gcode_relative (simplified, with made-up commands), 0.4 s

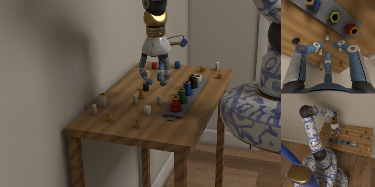R 448 -15 90, -1 -1 -100, -3 100 -1, 30, tips 0 -23 147, 20 11 147, -20 12 146. Base. Camera -13 1306 625, 34 -86 -38, -93 -35 -3

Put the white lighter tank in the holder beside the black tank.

G91 G1 X83.0 Y28.5 Z0.0 A0.3 B-0.2 C1.1 S31.0
